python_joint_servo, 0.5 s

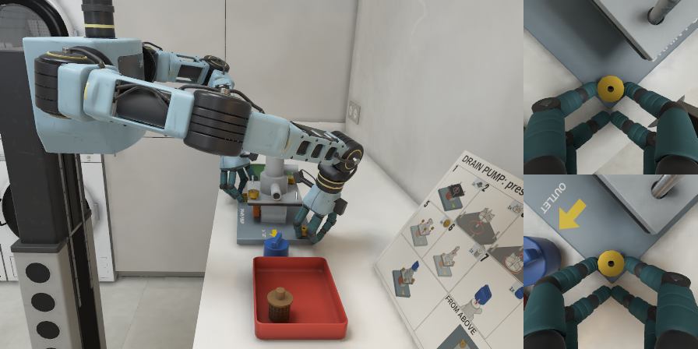R joints 83 24 -102 63 106 -75 -9, 532 -112 31, -18 19 -97, 70 71 0, 24, tips 18 -19 130, 19 21 131, -19 7 127, -19 -7 127. L joints 83 52 -110 131 58 -63 132, 365 112 31, 19 -18 -97, -70 -71 0, 24, tips 19 20 131, 19 -20 131, -19 -8 127, -19 7 127. Torso joints 810. Base. Camera 377 -920 463, 4 94 -34, 100 -3 4
right.servo_j([1.444, 0.411, -1.785, 1.105, 1.856, -1.310, -0.166])
right.gripper.move(0.024)
right.move_thumb(0.018, -0.019, 0.130)
right.move_index(0.019, 0.021, 0.131)
right.move_middle(-0.019, 0.007, 0.127)
right.move_ring(-0.019, -0.007, 0.127)
left.servo_j([1.442, 0.909, -1.915, 2.287, 1.019, -1.094, 2.305])
left.gripper.move(0.024)
left.move_thumb(0.019, 0.020, 0.131)
left.move_index(0.019, -0.020, 0.131)
left.move_middle(-0.019, -0.008, 0.127)
left.move_ring(-0.019, 0.007, 0.127)
torso.move(0.810)
base.move(0.000, 0.000, 0.000)

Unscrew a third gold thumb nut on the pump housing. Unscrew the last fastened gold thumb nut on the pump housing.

right.servo_j([1.509, 0.484, -1.765, 1.244, 1.858, -1.331, -0.005])
right.gripper.move(0.036)
right.move_thumb(0.018, -0.026, 0.131)
right.move_index(0.019, 0.027, 0.131)
right.move_middle(-0.019, 0.025, 0.131)
right.move_ring(-0.019, -0.025, 0.131)
left.servo_j([1.514, 0.932, -1.866, 2.302, 1.159, -1.121, 2.158])
left.gripper.move(0.039)
left.move_thumb(0.018, 0.027, 0.131)
left.move_index(0.019, -0.027, 0.131)
left.move_middle(-0.019, -0.025, 0.131)
left.move_ring(-0.019, 0.026, 0.131)
